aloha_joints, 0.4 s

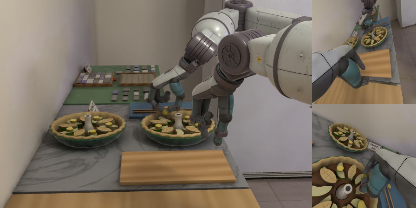R joints 139 57 -107 123 56 -83 95, 712 -236 64, 0 0 -100, 92 -40 0, 4, tips 24 39 134, 27 73 136, 9 55 84. L joints 146 65 -105 121 104 -52 -7, 637 180 146, 0 0 -100, -49 87 0, 14, tips 21 -34 153, 23 -83 155, 8 -54 93. Torso joints 291. Camera 825 1078 513, -6 -95 -30, -100 6 0
[2.550, 1.142, -1.827, 2.121, 1.809, -0.913, -0.126, 0.12, 0.021, -0.034, 0.153, 0.023, -0.083, 0.155, 0.008, -0.054, 0.093, 2.420, 0.986, -1.865, 2.151, 0.969, -1.440, 1.652, 0.04, 0.024, 0.039, 0.134, 0.027, 0.073, 0.136, 0.009, 0.055, 0.084, 0.291]

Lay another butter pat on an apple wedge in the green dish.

[2.550, 1.143, -1.827, 2.121, 1.810, -0.911, -0.127, 0.12, 0.021, -0.034, 0.153, 0.023, -0.083, 0.155, 0.008, -0.054, 0.093, 2.413, 0.964, -1.859, 2.141, 0.974, -1.456, 1.672, 0.00, 0.024, 0.042, 0.133, 0.027, 0.070, 0.134, 0.009, 0.055, 0.084, 0.291]
